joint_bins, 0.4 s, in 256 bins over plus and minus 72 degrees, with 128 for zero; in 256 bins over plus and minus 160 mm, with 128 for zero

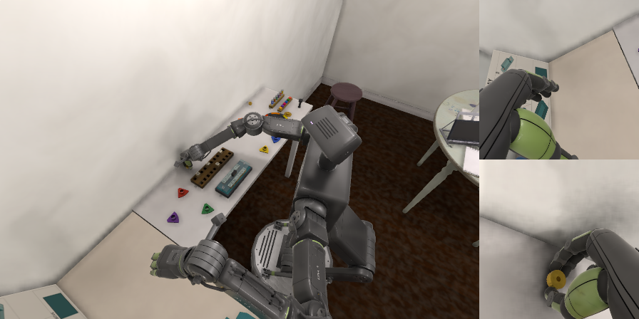R joints 89 2 -113 48 -114 67 -91, 671 -64 14, 0 0 -100, 86 -51 0, 19, tips 16 32 123, 24 66 124, 6 66 124, -10 40 63, -21 39 56. L joints 29 110 7 94 109 -87 6, 350 491 380, 0 0 -100, -100 0 0, 96, tips 15 12 123, 21 -106 124, 4 -106 125, -13 -107 122, -28 -104 102. Torso joints 344. Base. Camera 131 643 1087, 21 -60 -77, -94 -33 0

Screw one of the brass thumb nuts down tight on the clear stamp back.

128 128 128 128 128 128 128 7 129 134 126 127 126 128 127 125 127 128 128 126 128 128 127 128 128 128 128 128 128 128 255 128 128 128 128 128 128 128 128 128 128 128 128 128 128 128 128 128 128 128
